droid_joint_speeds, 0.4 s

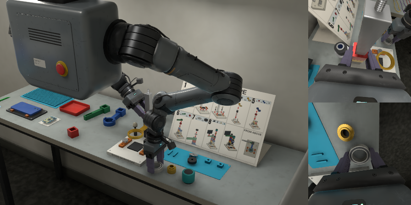R joints 54 35 -108 110 -60 -41 69, 251 -143 14, 0 0 -100, -100 -1 0, 59. L joints 68 37 -113 94 -14 13 -129, 429 10 123, 0 -79 -62, -100 1 0, 40. Torso joints 512. Base. Camera -789 -844 914, 74 50 -44, 55 -83 -2

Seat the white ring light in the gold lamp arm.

[0.00, 0.00, 0.00, 0.00, 0.00, 0.00, 0.00, 0.48, 0.00, 0.00, 0.00, 0.01, 0.00, 0.00, 0.00, 0.47, 0.000, 0.000, 0.000, 0.000]
